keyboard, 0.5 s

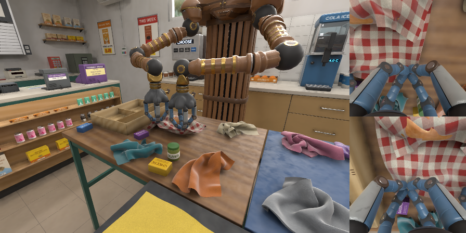R -103 331 815, 0 100 0, 19 0 -98, 8, tips 0 -15 174, 12 -1 174, 0 13 174, -10 -3 173. L 32 332 724, 0 100 0, 98 0 19, 6, tips 0 14 175, 8 2 172, 2 -11 175, -12 0 174. Base. Camera 391, -1 36 93, 100 2 0

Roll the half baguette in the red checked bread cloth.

R> d13 r31 w19 x8 L> d13 r32 w19 x6 thumb 0 -1 0 ring 1 0 0
